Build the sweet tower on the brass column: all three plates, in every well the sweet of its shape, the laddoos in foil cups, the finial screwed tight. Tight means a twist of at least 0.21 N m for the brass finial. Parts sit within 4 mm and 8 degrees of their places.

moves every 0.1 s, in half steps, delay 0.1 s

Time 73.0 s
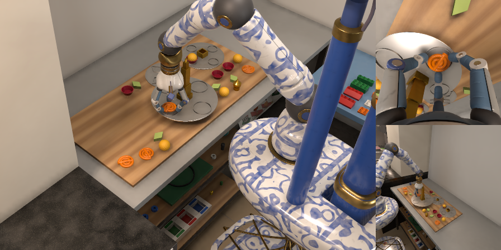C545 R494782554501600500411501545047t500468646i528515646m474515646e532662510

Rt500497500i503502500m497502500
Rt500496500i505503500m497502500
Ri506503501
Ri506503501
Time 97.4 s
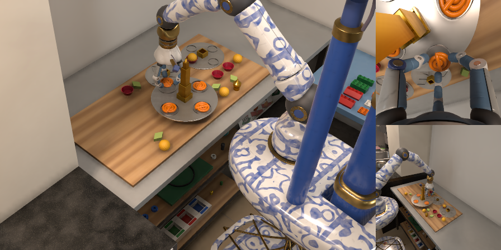C545 R492778581501600500402501520045t500471646i527515646m473515647e536668533

R503510501
R505520502
R503522501
R501518502
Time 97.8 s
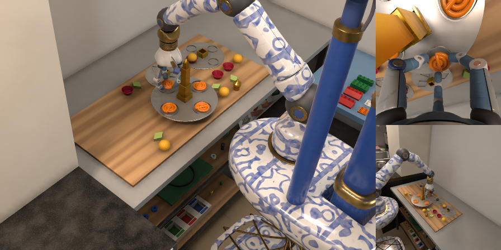C545 R492781581501600499402501520045t500471646i527515646m473515647e535668533

hold
hold
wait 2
Rt500503499i496498499m504498499
Rt500499500i499500500m500500501
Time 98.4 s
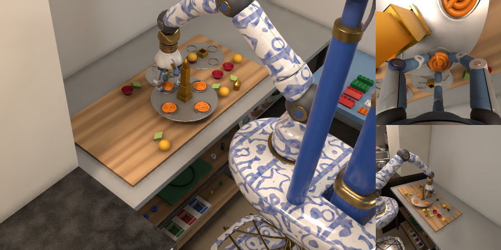C545 R492782582501600500402501520045t500471646i527515646m473515647e535669534

Ri501500500m499500500
R500502500t500498500i501501500m498501500
Rt500498500i502501500m498502500
Rt500497500i503502500m497502500
